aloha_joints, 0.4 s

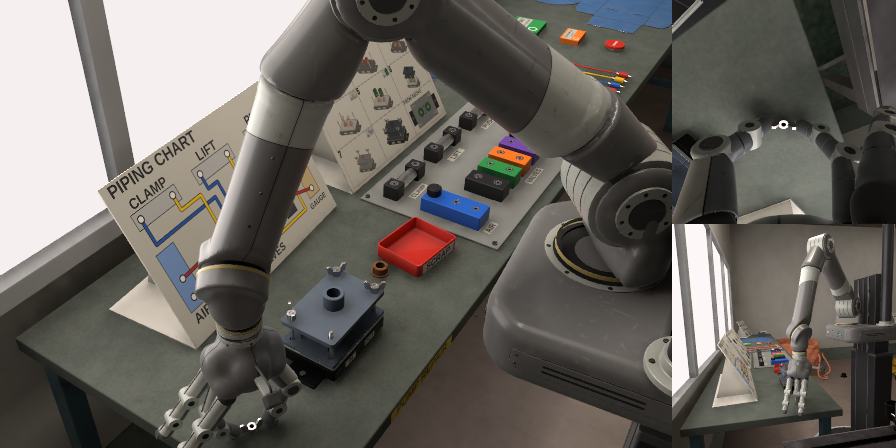R joints -34 43 -1 117 -4 23 -29, 446 254 806, 0 0 -100, 58 82 0, 32, tips 0 -30 175, 30 118 163, 0 26 178, -30 118 163. Torso joints 801. Camera 7 796 1671, 39 -70 -60, -88 -48 0
[-0.592, 0.759, -0.013, 2.044, -0.069, 0.394, -0.502, 0.21, 0.000, -0.030, 0.175, 0.030, 0.118, 0.163, 0.000, 0.026, 0.178, -0.030, 0.118, 0.163, 0.801]

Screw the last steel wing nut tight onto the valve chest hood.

[-0.583, 0.685, -0.013, 2.079, -0.085, 0.438, -0.520, 0.12, 0.000, -0.027, 0.175, 0.030, 0.114, 0.165, 0.000, 0.022, 0.177, -0.030, 0.114, 0.166, 0.802]
